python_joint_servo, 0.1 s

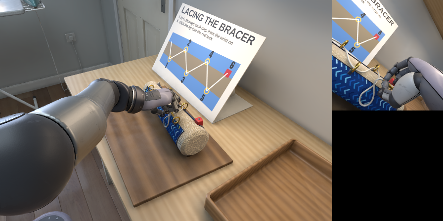R joints 139 57 33 127 31 69 -67, 541 -233 114, 46 -13 -88, 79 -39 47, 0, tips 15 32 90, 16 45 92, 6 37 56, -9 35 49. Torso joints 656. Base. Camera 208 -573 509, 52 57 -63, 74 -67 1
arm.servo_j([2.419, 0.991, 0.579, 2.209, 0.542, 1.196, -1.170])
arm.gripper.move(0.000)
arm.move_thumb(0.015, 0.032, 0.090)
arm.move_index(0.016, 0.045, 0.092)
arm.move_middle(0.006, 0.037, 0.056)
arm.move_ring(-0.009, 0.035, 0.049)
torso.move(0.656)
base.move(0.000, 0.000, 0.000)

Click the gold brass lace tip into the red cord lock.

arm.servo_j([2.398, 0.987, 0.573, 2.193, 0.519, 1.183, -1.155])
arm.move_thumb(0.015, 0.034, 0.089)
arm.move_index(0.016, 0.043, 0.090)
